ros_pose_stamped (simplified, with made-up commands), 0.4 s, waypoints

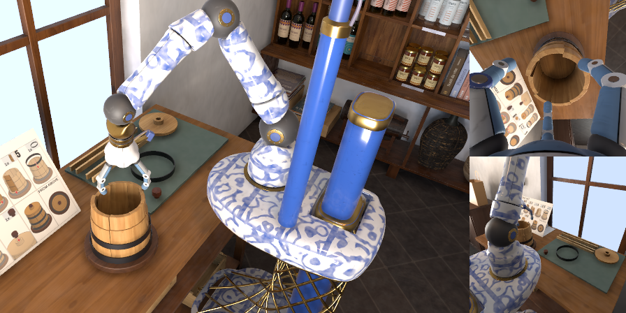R 383 280 239, 11 -10 -99, -70 70 -15, 108, tips 0 -63 147, 53 30 146, -53 31 147. Base. Camera -247 978 1049, 32 -73 -61, -88 -47 10
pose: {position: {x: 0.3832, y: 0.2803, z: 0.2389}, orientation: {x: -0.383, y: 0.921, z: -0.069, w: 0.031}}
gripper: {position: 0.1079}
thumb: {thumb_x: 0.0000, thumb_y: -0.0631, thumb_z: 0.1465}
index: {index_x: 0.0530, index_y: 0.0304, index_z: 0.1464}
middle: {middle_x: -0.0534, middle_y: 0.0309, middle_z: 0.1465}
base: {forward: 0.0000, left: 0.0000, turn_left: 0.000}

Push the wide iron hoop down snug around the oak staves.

pose: {position: {x: 0.4044, y: 0.2900, z: 0.2329}, orientation: {x: 0.000, y: 0.998, z: -0.066, w: 0.001}}
gripper: {position: 0.0790}
thumb: {thumb_x: 0.0000, thumb_y: -0.0527, thumb_z: 0.1465}
index: {index_x: 0.0370, index_y: 0.0209, index_z: 0.1466}
middle: {middle_x: -0.0375, middle_y: 0.0215, middle_z: 0.1467}
